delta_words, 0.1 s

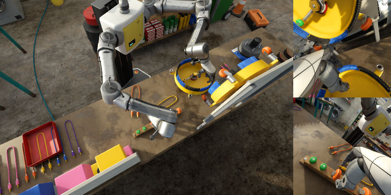R 39 931 269, 0 100 1, -47 -1 88, 30, tips 13 18 134, 17 81 135, 6 46 79, -11 43 71. L 408 857 570, 0 100 0, -80 0 60, 34, tips 13 -16 134, 16 -86 135, 7 -47 80, -11 -43 71. Base. Camera 1024, 0 90 44, 100 0 0

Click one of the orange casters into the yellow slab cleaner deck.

R right 1 down 6 tipaway 0 open 5t500498500i500505500m500501501r500500501 L tipaway 0 open 1t501500500i500501500m500500500r500500500 B500500500
